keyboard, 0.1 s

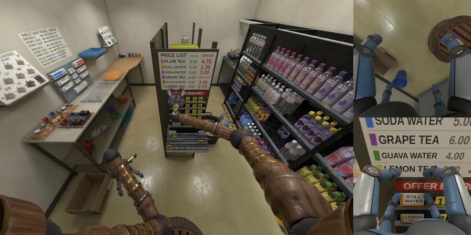R -3 539 879, 0 -5 100, 71 71 3, 95, tips 0 -54 178, 51 0 178, 4 61 178, -61 -4 178. L -355 875 324, 0 100 0, 100 0 0, 195, tips 0 110 179, 110 0 179, 0 -110 179, -110 0 179. Base. Head 0 43. Camera 973, 0 68 73, 100 0 0

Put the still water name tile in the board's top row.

R> w1 x15
